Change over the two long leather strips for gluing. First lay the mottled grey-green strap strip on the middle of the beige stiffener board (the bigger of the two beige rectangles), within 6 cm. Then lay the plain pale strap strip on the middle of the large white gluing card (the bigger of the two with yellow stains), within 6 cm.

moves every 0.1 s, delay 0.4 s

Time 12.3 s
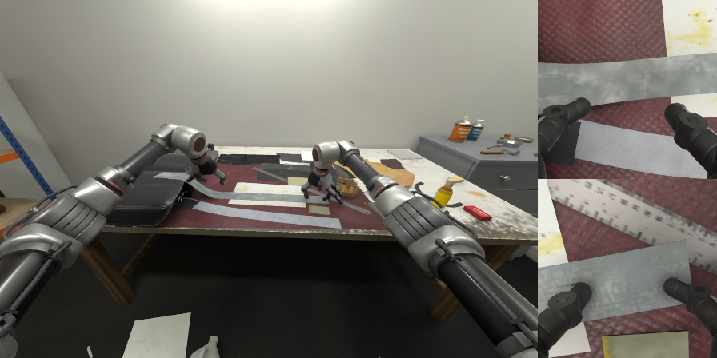C529 R551613412504597525598501480058t500462645i523602629m500537646r477602629e580570322 L441593412504588547597507478060t500540645i523400631m500462647r477400631e394567320

R500509501t500503500m500498501
R499509502t500505500m500492501
R499509502m500490500
R498509502t500505500
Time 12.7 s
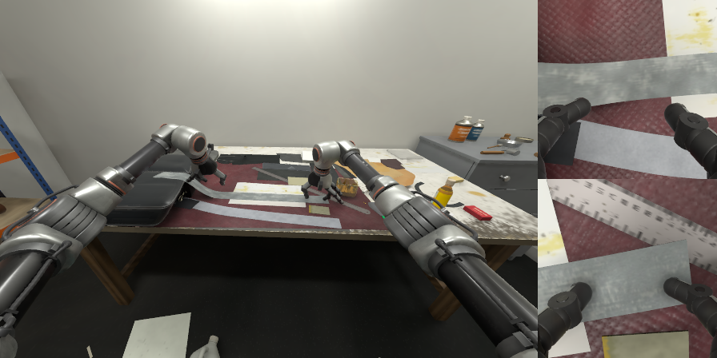C529 R551613412505597525598500480058t500461645i523602629m500537646r477602629e580569322 L441593412504588547597507478060t500540645i523400631m500462647r477400631e394567320

R497509502t500505500m500499500
R497509502t500505500m500499500
R497509502t500505500m500499500
R497509502t500505500m500499500
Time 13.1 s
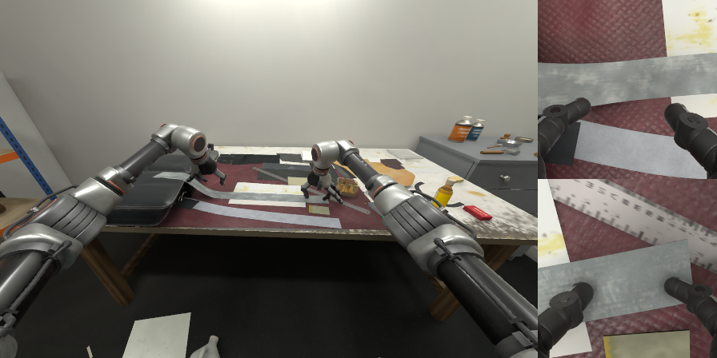C529 R550613412505597524598500480057t500463645i523602629m500538646r477602629e579569322 L441593412504588547597507478060t500540645i523400631m500462647r477400631e393567320

R498509502m500491500
Rt500516496i500496503m500470495r500496503
Rt500526491i500494505m500452486r500494505
Rt500531487i500494505m500448480r500494505
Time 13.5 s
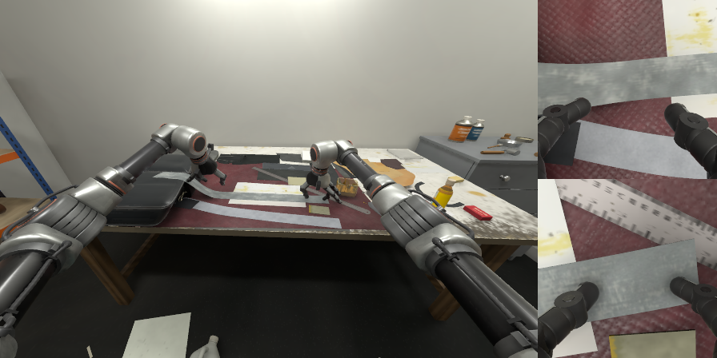C529 R549613412505597524598500480057t500469644i523602629m500544646r477602629e578569322 L441593412504588547597507478060t500540645i523400631m500462647r477400631e393567320

Rt500527489i500494505m500466485r500494505
R501504500t500516496i500494505m500488498r500494505
Rt500510499i500493505m500496502r500493504
Rt500505501i500493504m500502504r500493504
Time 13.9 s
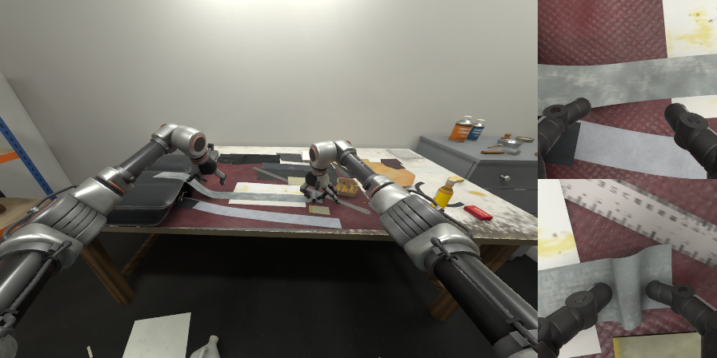C530 R548614412504597524598501480001t500488639i523597633m500506637r477597633e577569322 L441593412504588547597507478060t500540645i523400631m500462647r477400631e394567319

Rt500504501i500493504m500504504r500493504
Rt500505500i500493504m500502503r500493504
R500506501t500514495i500494503m500488495r500495503
R498506501t500524488i500496502m500472484r500495503
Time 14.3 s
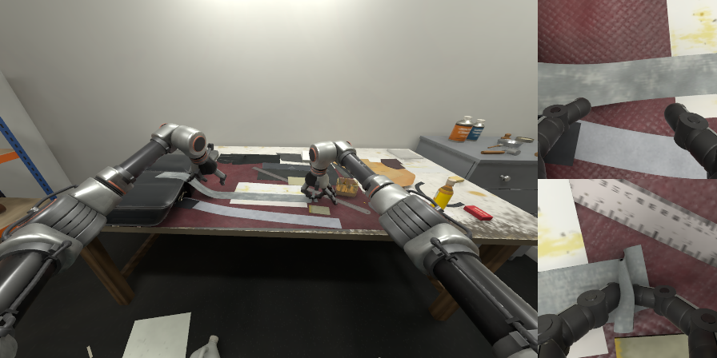C529 R548613413504597524598501480001t500489641i523590639m500507640r477589639e577569322 L441593412504588547597507478060t500540645i523400631m500462647r477400631e394567320

R496505502t500526486i500496502m500468480r500494503
R495503502i500497502
R496494502501500499500t500524485i500497502m500467479r500493503
R500481501503500498500t500524485i500497501m500466479
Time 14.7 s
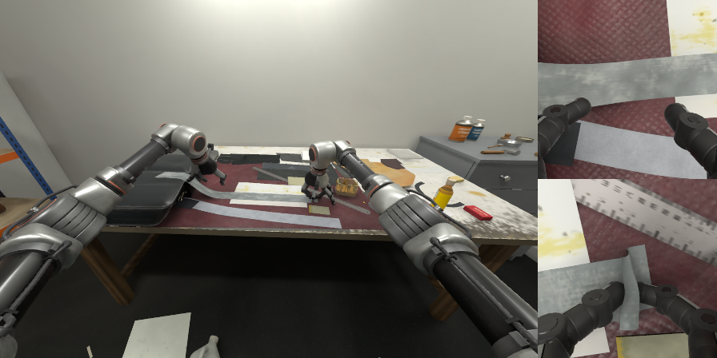C529 R547613413504597524598501480000t500492642i523582643m500510642r477586641e576568322 L441593412504588547597507478060t500540645i523400631m500462647r477400631e394567320

R509468498504500496500t500524486m500467480r500496502
R518461495505499495500t500519490i500497501m500474487r500496502
R526463494506499495500t500514494i500495502m500482492r500495502
R533469494505500496500t500513494i500497501m500482493r500497502e531496493
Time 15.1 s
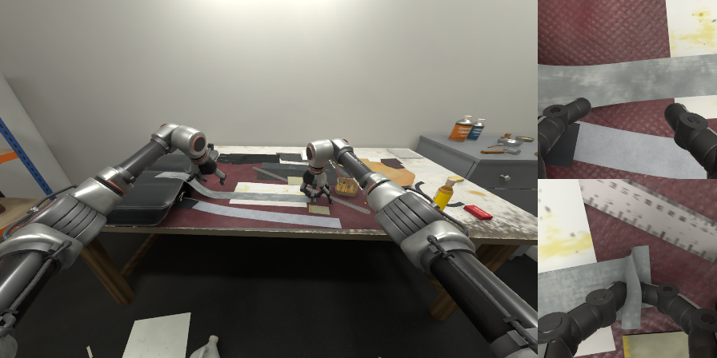C530 R546609413506596526598499480000t500493642i523579645m500511642r477579644e576566322 L441593412504588547597507478060t500540645i523400631m500462647r477400631e394567319

R538475494504500496500t500516491i500499500m500477489r500500501e530500492
R541479493504500496500t500520489i500502499m500473485r500502500e533498490
R542485493504500496500m500472485e533497489
R543488494503500496500t500515493i500500501m500480491r500499500e531499488
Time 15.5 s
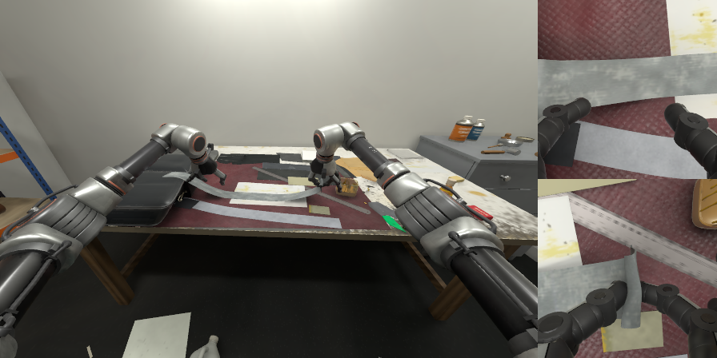C530 R557594411513593534598494480000t500493643i523575646m500511643r477575646e587563320 L441593412504588547597507478060t500540645i523400631m500462647r477400631e393567319

R541492495503499497500t500511495i500500501m500485494r500500499e527503488
R537495495502499498500t500512495
R532498496502500498500t500512494i500501499m500484493
R527499497502501498500
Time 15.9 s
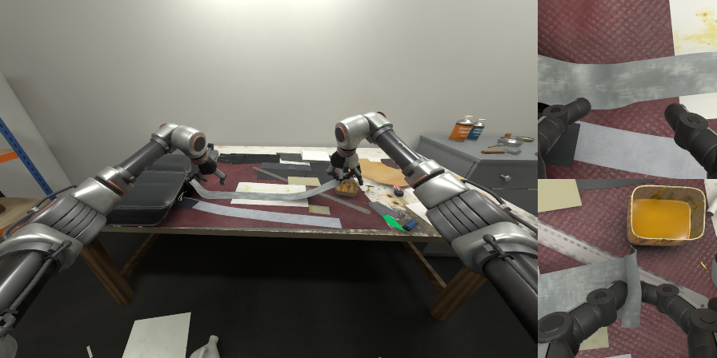C530 R576586408518590539597489480000t500493643i523576646m500511644r477576646e601562315 L441592412504588547597507478060t500540645i523400631m500462647r477400631e393566319

R521499498501500498500r500501500
R516500498
R509500499501500499500
hold
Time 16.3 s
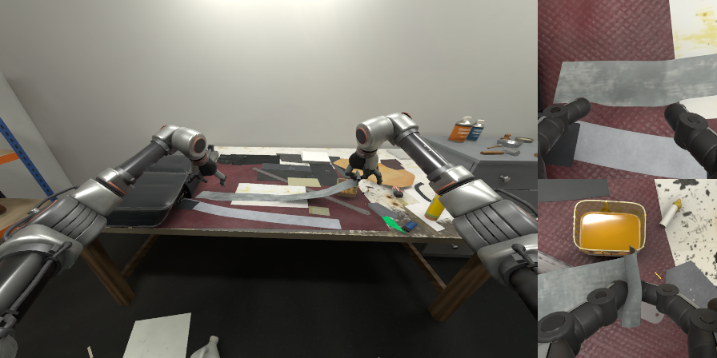C530 R590586406521588543597487480000t500493644i523576646m500511644r477576645e611564311 L441594412504588547597507478060t500540645i523400631m500462647r477400631e393567319

hold
R500500500
hold
hold
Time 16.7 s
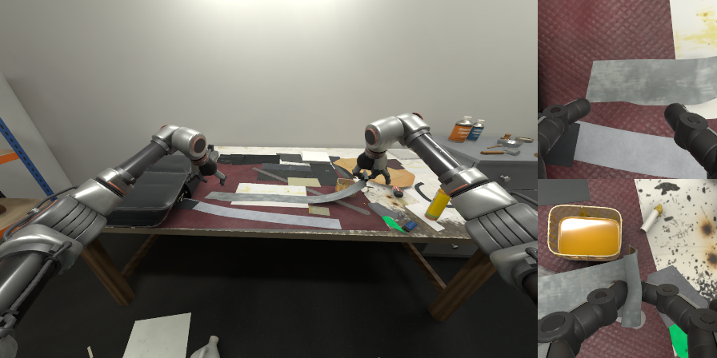C530 R594586406522587544597486480000t500494644i523577645m500511644r477577645e613565309 L441594412504588547597507478060t500540645i523400631m500462647r477400631e393567319

hold
hold
hold
hold
L500509507497500500500
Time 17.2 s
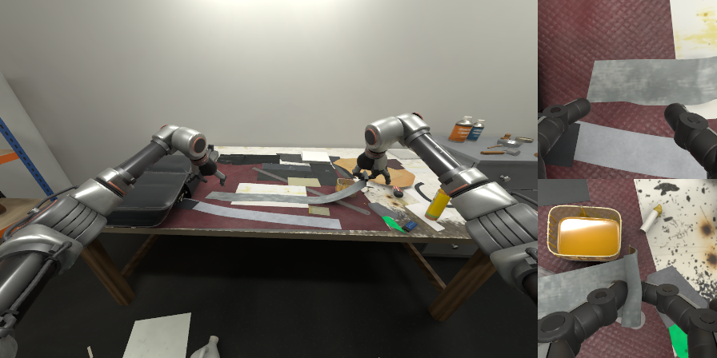C530 R594586406522587544597486480000t500494644i523577645m500511644r477577645e613565309 L441594412504588547597507478060t500540645i523400631m500462647r477400631e393567319

L501519514493501500500
L502526517490501500500
L502528517489501499500
L501525514490501499500
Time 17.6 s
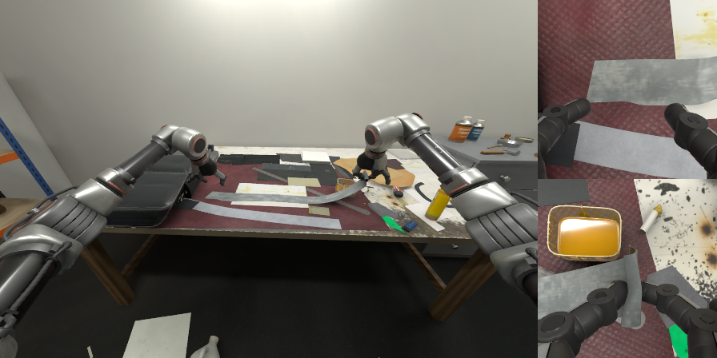C529 R594585406522587544597486480000t500494644i523577645m500511644r477577645e613565309 L441596413504589546597507478060t500540645i523400631m500462647r477400631e395567320

L501521510491501500500
L500518506493501500500
L500516504496501500500
L500513503
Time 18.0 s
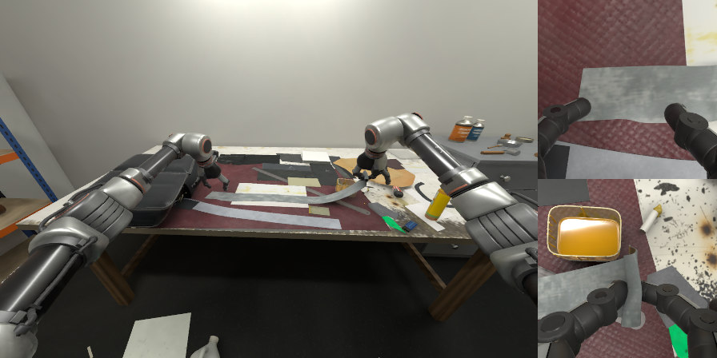C530 R594586406522587544597486480000t500494644i523577645m500511644r477577645e613565309 L442607420507595530597501475060t500540645i523400631m500462647r477400631e409566325

L500510502500500501500
L500508501
hold
Lm500500501
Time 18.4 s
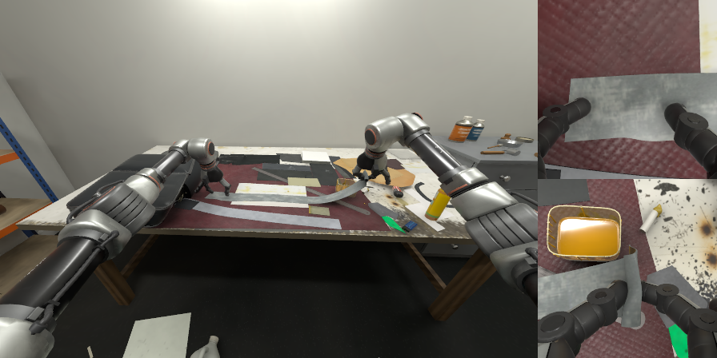C530 R594586406522587544597486480000t500494644i523577645m500511644r477577645e613565309 L442614421507597523597499474060t500540645i523400631m500462647r477400631e417564327

Lt500497500i500497498m500503501r500497498
R500501501 L501507500t500492500m500508501
L502507500t500494499m500509499
L502508500t500481496i500503502m500529493r500503502
L502508500t500470491i500506505m500546483r500506505
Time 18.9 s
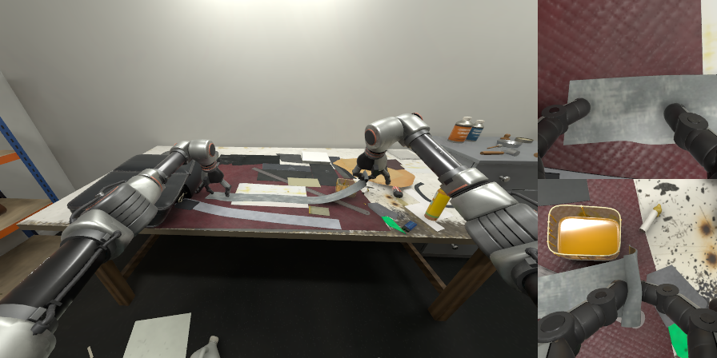C529 R594585406522587544597486480000t500494644i523577645m500511644r477577645e613565310 L442614422507597524597500474060t500540645i523400631m500462646r477400631e419564328

L501507500t500465488i500506505m500544479r500506505
L500506500t500470490i500506505m500527488r500506505
L501503500t500485497i500506505m500506502r500506505
L501503500t500490499i500507505m500500505r500507505
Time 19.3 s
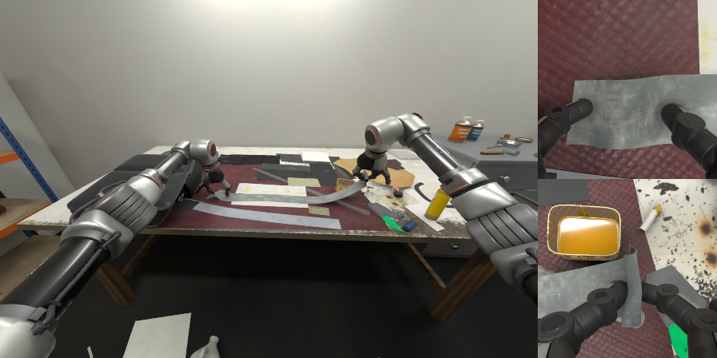C529 R594585406522587544597486480000t500493644i523577645m500511644r477577645e613565309 L444614421507597523596499474037t500533644i523400631m500478643r477400631e418565328

Lt500494500i500507504m500495506r500507504
L499506501t500494500i500506504m500494507r500506504
Lt500495501i500506504r500506504
Lt500498501i500505503m500496503r500505503
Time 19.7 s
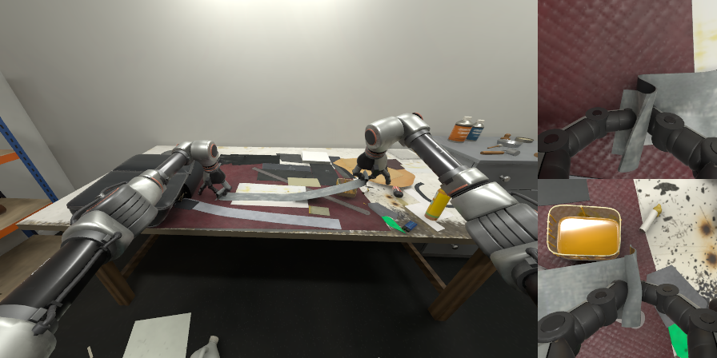C529 R594585406522587544597486480000t500493644i523577645m500511644r477577645e613565309 L445615421507597523597499474000t500517642i523406637m500500636r477406637e419565328

Lt500499501i500500499m500497502r500500499
Lt500500501i500495497m500496502r500496497
Li500494496m500496502
Lt500501501i500494496r500495497
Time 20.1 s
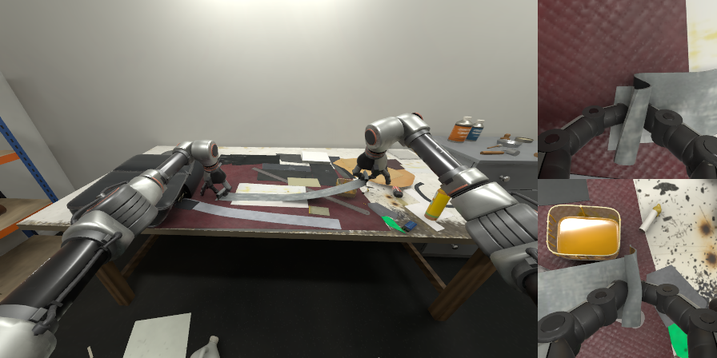C529 R594585406522587544597486480000t500493644i523577645m500511644r477577645e613565309 L445614421507597523596499474002t500514643i523414642m500494643r477414641e419565328

Lt500500501i500495496m500499501r500494496
L500506501t500491497m500512495r500496497
L503505500t500481491i500501500m500526485r500501500
L505504499t500473485i500506504m500536474r500506504
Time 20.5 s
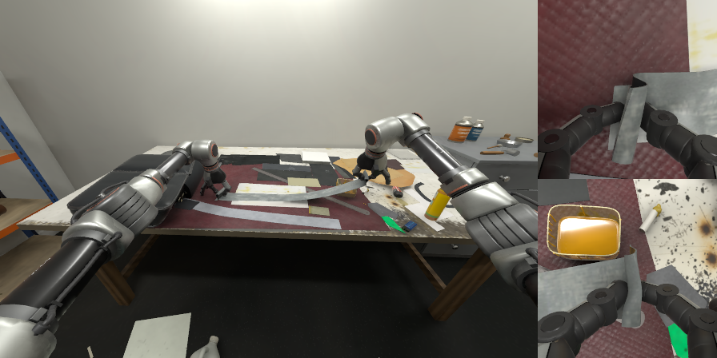C529 R594585406522587544597486480000t500493644i523577645m500511644r477577645e613565309 L445614421507597523596499474004t500513643i523411640m500491644r477411639e419565328

L506503499t500474485r500507504
L506495499503500500500i500506504r500507504
L504484500506500501500i500507504r500507504
R501499502501500500500 L499472501509500502500t500477487i500507504m500533478r500506503
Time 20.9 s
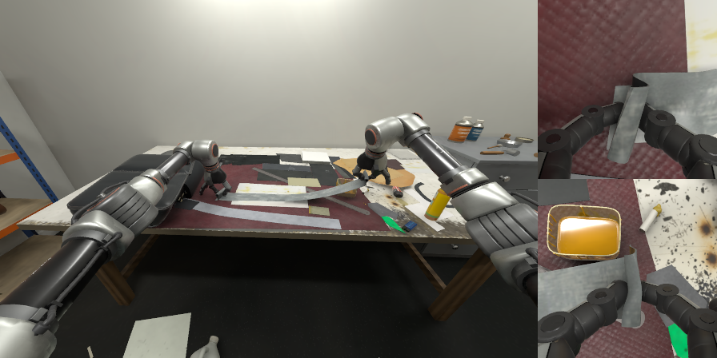C529 R594585406522587544597486480000t500493644i523577645m500511644r477577645e613565309 L446614421507597523597500474000t500511643i523409637m500493643r477408637e419565328

R501498502 L498464501511501502500t500481490i500507503m500528483r500507503
R502497503501500500500 L498462503511501502500t500487494i500507503m500521490r500507503
R502497504502500500500 L498464504510501502500t500490496m500516493
R503498505 L498469504508500502500r500502501
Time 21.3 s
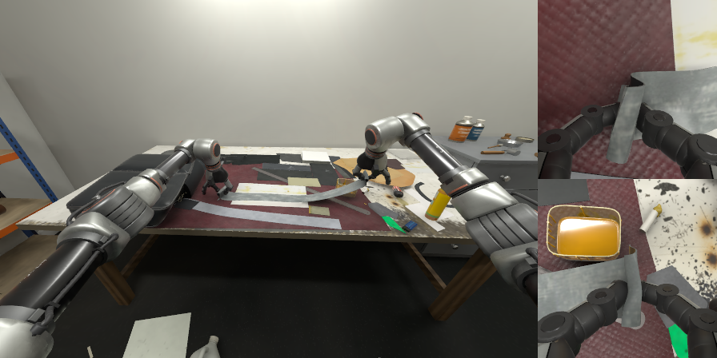C530 R594586406522587544597486480000t500493644i523577645m500511644r477577645e613564309 L447610420505595529597503474000t500510643i523416642m500493643r477417642e413565326

R503498504 L497472504507500502500i500501500m500516492
R502497504 L498476504505501501500t500489495i500499500r500499500
R501497503501499499500 L498480504504501501500m500517492
L499489503503500501500
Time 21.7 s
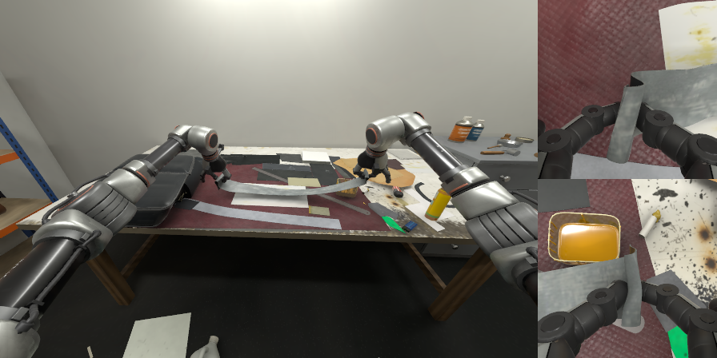C530 R595584407522586546597486480000t500493644i523577645m500511644r477577645e613564309 L446594422503590544596510474000t500511643i523423645m500493644r477424645e407560325

L500496501
R500500501 Lt500488495
hold
hold
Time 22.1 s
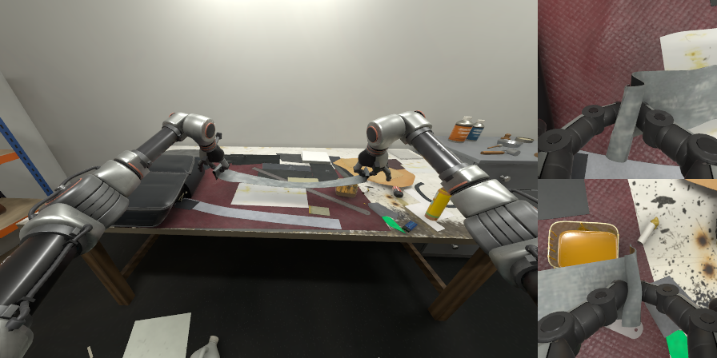C530 R596583409522586547597486480000t500493644i523577645m500511644r477577645e613563309 L446584424501586551596514474000t500511643i523423645m500493644r477423645e406557325

hold
hold
hold
hold
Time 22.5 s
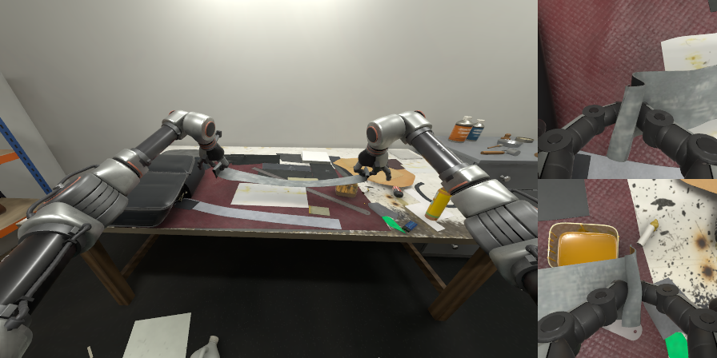C530 R596583409522586547597486480000t500493644i523577645m500511644r477577645e613563310 L446583424501586551596514475000t500511644i523423645m500493645r477423645e406557325

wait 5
R501497511502500500500 L501497508502500500500
R503495523504499499500 L502494517505500499500
R505493533506498498500t500514493m500481492 L506493523507500499500
R509493538509497497500t500517491i500501500m500477489 L510493527509500500500t500485493m500522488
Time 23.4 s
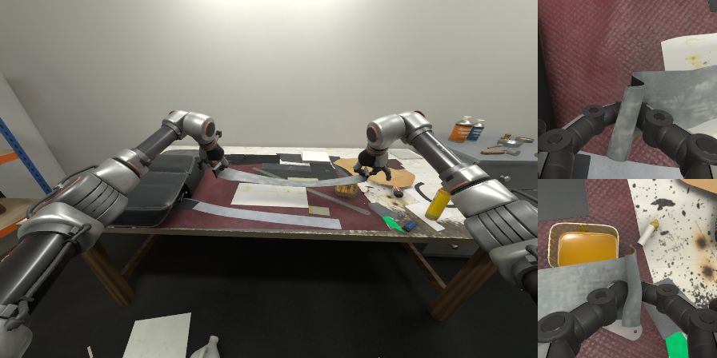C530 R596583409522586547597486480000t500493644i523577645m500511644r477577645e613563310 L446583424501586551596514475000t500511644i523423645m500493645r477423645e406557325

R514494539511497496500t500520489m500473486 L516495528511500500500t500482491m500526485
R519499538512496495500t500523487m500469482 L520498527512500499500t500479489m500530481
R522507535513496495500t500525484m500466478 L524506524513501499500t500476487m500533478
R525516530514496495500t500528482m500462475 L526516521515501499500t500474484m500536473
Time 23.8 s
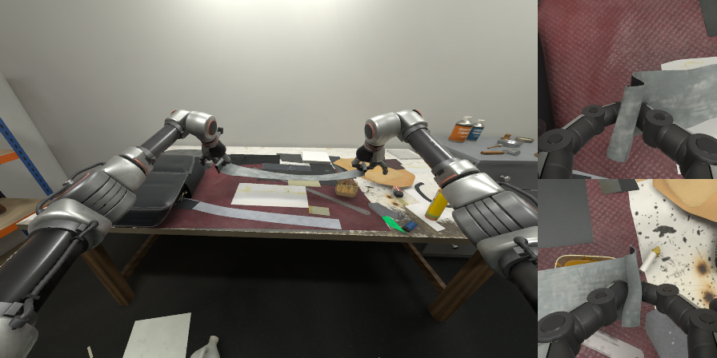C530 R599580422522581554597485482000t500493644i523577645m500511644r477577645e605559314 L448581434502581559596516476000t500511644i523423646m500493645r477423645e413554326

R524526523514496496500 L525526516514500499500t500473483m500538472e505527501
R520532516512496496500 L522532511512500499500
R514534509509497497500 L515534506509500500500
R508532505506498498500 L509532503506500500500
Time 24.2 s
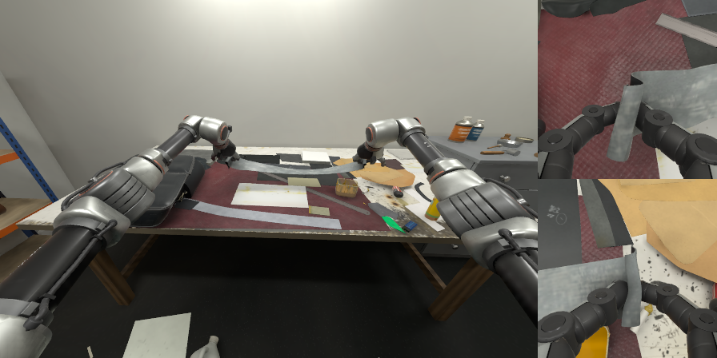C530 R608583438524569568597481485000t500494644i523578645m500511644r477577645e601559316 L458583445503568573596519478000t500510644i523423646m500493644r477423645e421557328

R505528502 L504528501t500475485m500536475
R503524501t500523486i500498501m500468481r500499500 L502524501t500480489i500502501m500529482r500502501
R501519501t500518490i500495502m500476488r500496502 L501518500t500486493i500503501m500521489r500504502
R501514500t500512494m500483493 L501514500t500488495m500518492r500502501
